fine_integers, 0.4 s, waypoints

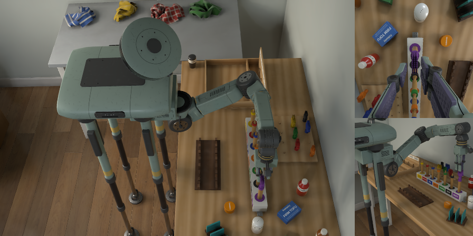R 578 -327 228, 2 -1 -100, -100 0 -2, 26. Base. Camera 363 -1213 1680, -8 63 -77, 100 3 -7
57832,-32687,22757,-22117,22210,-300,2646,0,0,0

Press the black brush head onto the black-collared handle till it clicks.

65973,-19113,24345,-22028,22279,-184,3046,9,-8,0
